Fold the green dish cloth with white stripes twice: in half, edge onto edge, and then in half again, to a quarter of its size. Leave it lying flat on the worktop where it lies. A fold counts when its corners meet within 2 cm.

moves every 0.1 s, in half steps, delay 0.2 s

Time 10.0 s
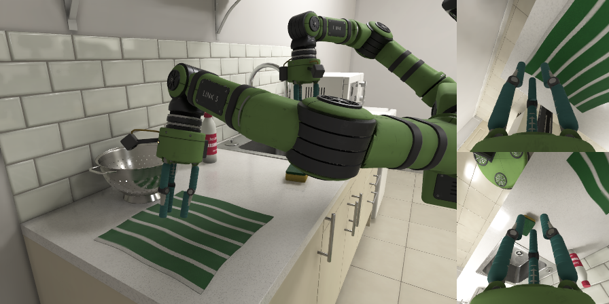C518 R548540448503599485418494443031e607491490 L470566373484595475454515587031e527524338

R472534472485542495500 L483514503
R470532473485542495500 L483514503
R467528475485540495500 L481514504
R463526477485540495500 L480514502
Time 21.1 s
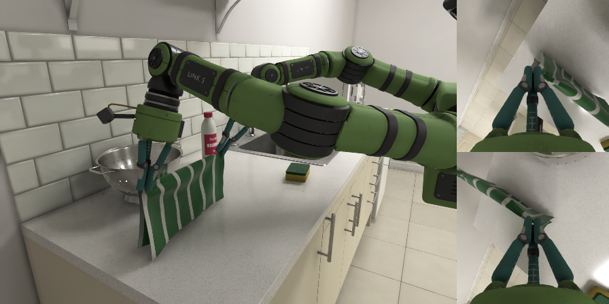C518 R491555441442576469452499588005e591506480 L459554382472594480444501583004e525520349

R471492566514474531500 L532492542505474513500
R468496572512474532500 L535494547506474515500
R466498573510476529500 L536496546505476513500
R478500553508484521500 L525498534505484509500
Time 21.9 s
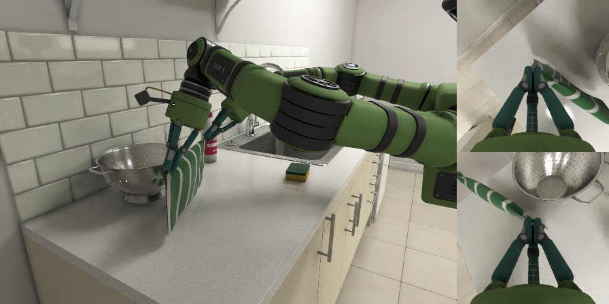C518 R483553460430561462437473573005e592518492 L467552394465591478427488567004e525519350

hold
hold
hold
L502500499500498500500
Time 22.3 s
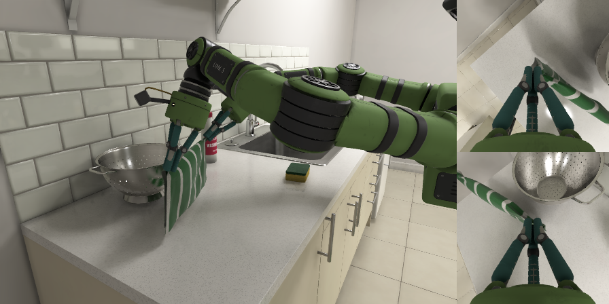C518 R483553460430561462437473573005e592518492 L467552394465591478427488567004e525519350

hold
hold
hold
hold
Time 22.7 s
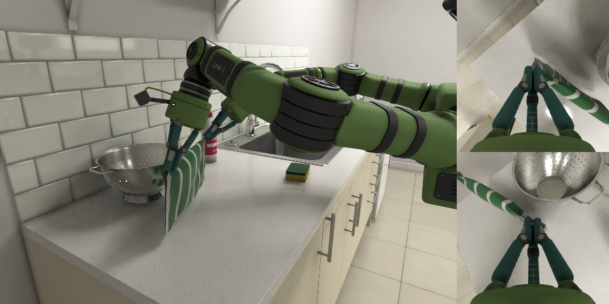C518 R483553459430561462437473573005e592518492 L467552393465591478426488567004e525519350

hold
hold
hold
hold
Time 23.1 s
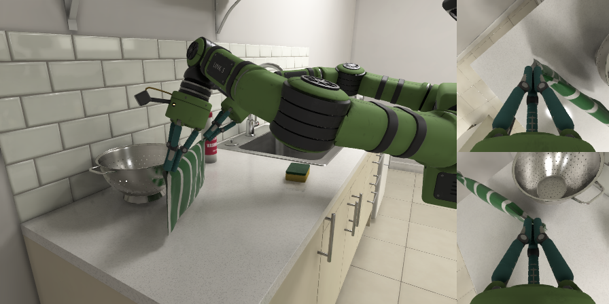C518 R483553459430561462437473573005e592518492 L468552393465591478426488567004e525519350

hold
hold
hold
hold
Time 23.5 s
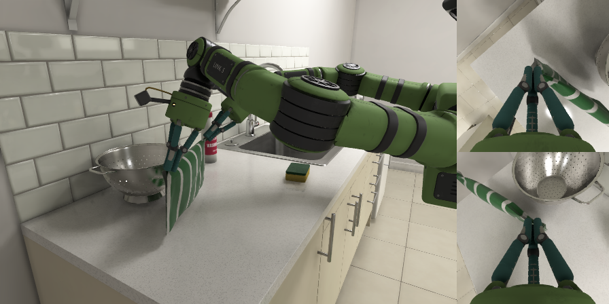C518 R483553459430561462437473573005e592518492 L468552393465591478426488567004e525519350

hold
hold
R531512493499500494500 L531514493499500498500
R562526487496500489500e537466539 L564528486498500497500
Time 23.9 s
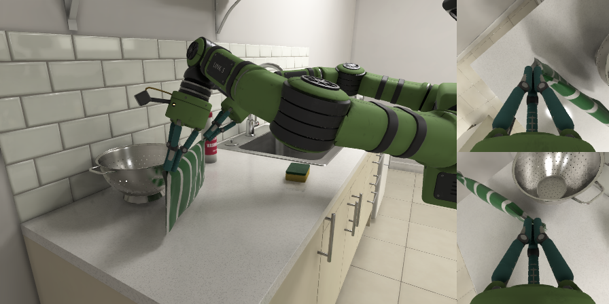C518 R483553459430561462437473573005e592518492 L468552393465591478426488567004e525519350

R587538482494500482500 L587540479498500492500e511514445
R590544480494500478500 L589546478498500489500e513508451
R586554480494500474500 L585556478496498486500e512508458
R578564482492498467500 L579564481497498483500
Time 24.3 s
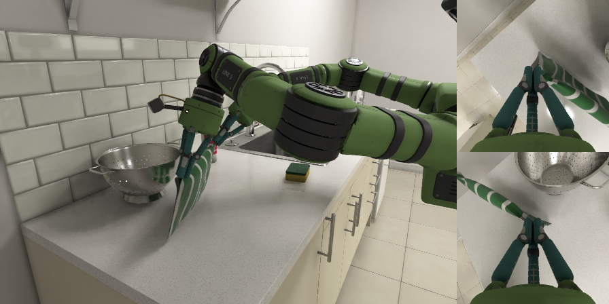C518 R496559456436566460435481574005e599512499 L481558390468592477426491567004e526521341

R570570484490498464500 L573570482496498481500
R567572484491500461500 L570574484495500480500
R563570484491500461500 L565574485495500480500
R561568485491500461500 L563572484496500481500
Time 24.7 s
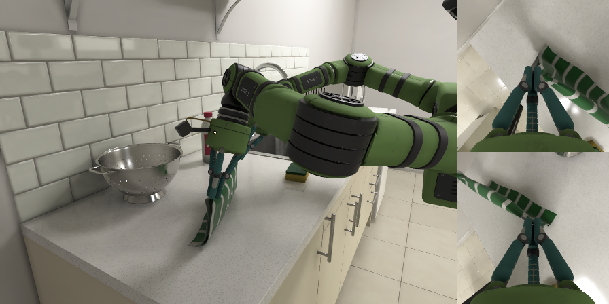C518 R510571453451576456433499574005e602512502 L494570387478594474425500567004e528525335

R557568487492498463500 L559570486496500481500
R555564486493500465500 L555568486497500483500
R547554489494500474500 L545558490496500486500
R536542490496500481500 L537544492
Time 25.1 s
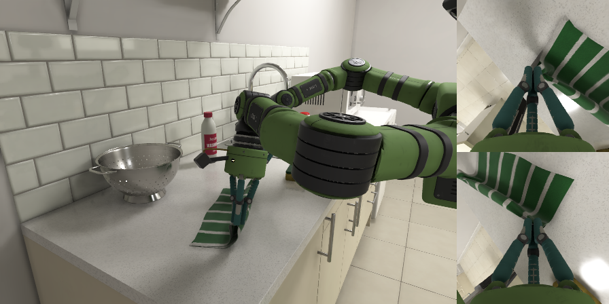C518 R520582451468582453434517574005e601517502 L504582385487595472426510567004e529530333

R529532494497498488500 L529532494499500494500
R523526496 L525524495
R514516496498500497500 L516516495
hold
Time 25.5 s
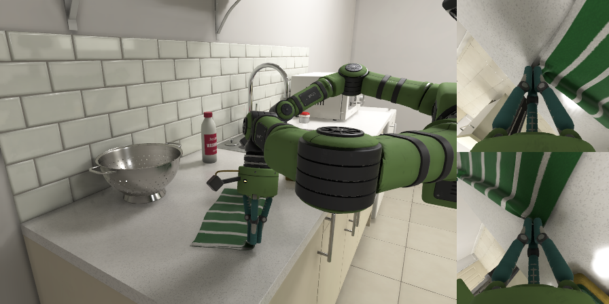C518 R526590449478584450437527573005e600520503 L511590383492595471427514567004e529532331

hold
hold
R504500500500500500509 L502500499500500500510
R508500498500500500519 L506500499500500500520
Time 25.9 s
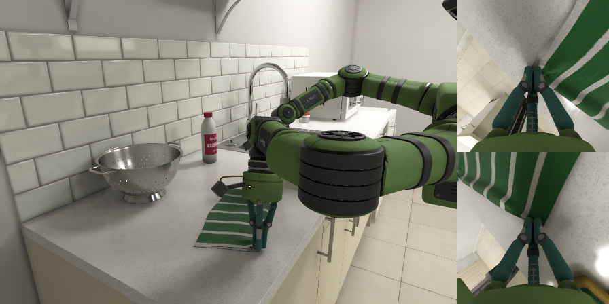C518 R528591449478584450437528573005e601520504 L512591383493595471427515567004e529533331

R511500498 L510498497
R511496498 L511494498
R506478499505496501500 L506476499503498501500e505488492
R503458498508494502500 L502456499504494502500e506482490
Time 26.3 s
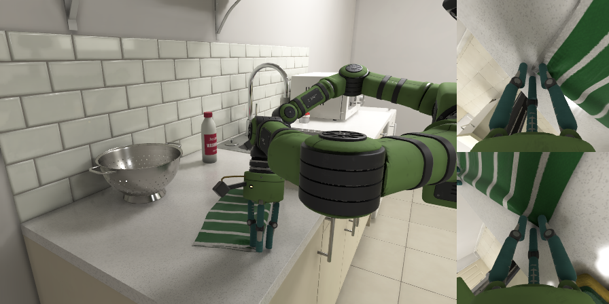C518 R529591449478584450437527573024e602519504 L514591382493595471427515567024e530533330

R501458497e504482500 L502460499e508482493
Re504520511 L502478499
Re505550520
R498500504500500500500e506558522
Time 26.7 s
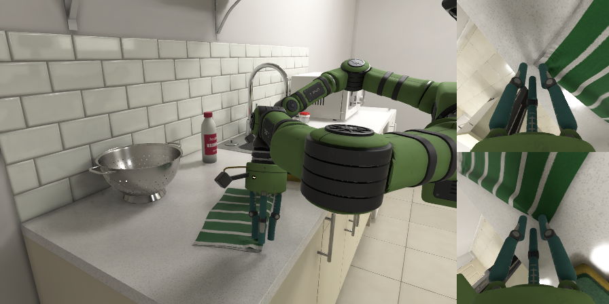C518 R530585448478585452435524572024e603517505 L514585382492596472425513565024e530530329

R497502502e504564519
Re504562514
Re501566509
R500500500e501566506 Le500498500
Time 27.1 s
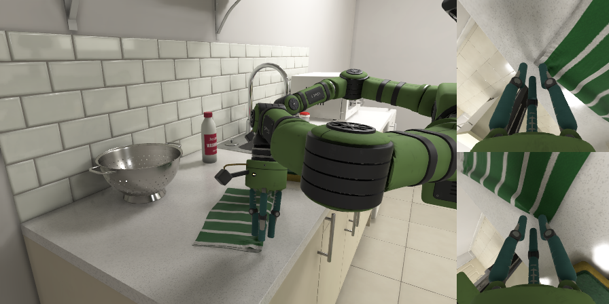C518 R530585448479585452435524572024e603528508 L514585382492596472425513565024e530530329

Re501566502
R497498499506496503520e497552495 L498498504504496500520
R496490489519488509500e486522485 L493492511511490503500
R492484475531482514500 L485486525516484507500
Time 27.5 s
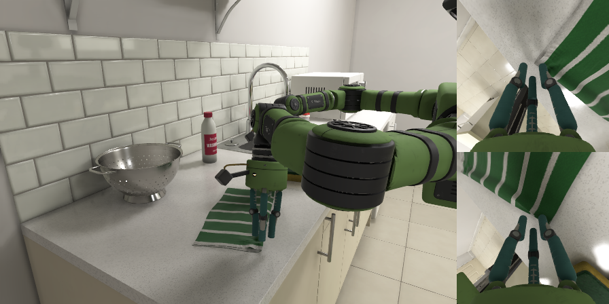C518 R530585449479586453435523572024e603539508 L514585382493596473425513565027e530530329

R487484461537478515500 L476488542518480510500
R481488456537478515500 L466490557518480510500
R477492449534478515500 L459492568518478510500
R477496446534478515500 L458494574518480508500
